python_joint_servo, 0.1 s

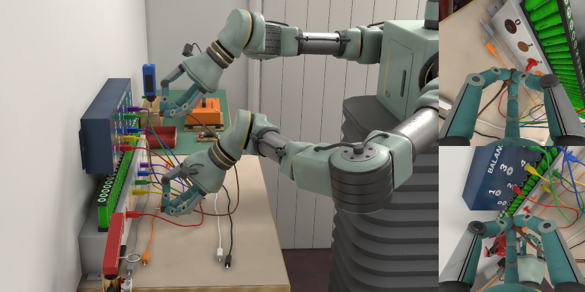R joints 93 -2 -75 80 84 -114 -70, 638 102 292, 70 4 -71, -71 -4 -70, 5, tips 0 -7 144, 11 5 145, -12 5 145. L joints 73 45 -82 108 62 -78 -95, 632 207 111, 68 -9 -73, 72 -8 69, 6, tips 0 9 143, 12 -4 145, -11 -4 144. Torso joints 421. Base. Camera 549 1194 635, -2 -93 -37, -100 2 0
right.servo_j([1.616, -0.042, -1.311, 1.397, 1.458, -1.992, -1.229])
right.gripper.move(0.005)
right.move_thumb(0.000, -0.007, 0.144)
right.move_index(0.011, 0.005, 0.145)
right.move_middle(-0.012, 0.005, 0.145)
left.servo_j([1.282, 0.792, -1.423, 1.877, 1.090, -1.366, -1.663])
left.gripper.move(0.006)
left.move_thumb(0.000, 0.009, 0.143)
left.move_index(0.012, -0.004, 0.145)
left.move_middle(-0.011, -0.004, 0.144)
torso.move(0.421)
base.move(0.000, 0.000, 0.000)

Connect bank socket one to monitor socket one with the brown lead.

right.servo_j([1.550, -0.087, -1.308, 1.205, 1.278, -1.791, -1.444])
right.gripper.move(0.000)
right.move_thumb(0.000, -0.008, 0.144)
right.move_index(-0.004, 0.002, 0.137)
right.move_middle(0.003, 0.003, 0.137)
left.servo_j([1.229, 0.717, -1.426, 1.698, 1.006, -1.225, -1.773])
left.gripper.move(0.000)
left.move_thumb(0.000, 0.009, 0.144)
left.move_index(-0.003, -0.003, 0.138)
left.move_middle(0.002, -0.002, 0.139)
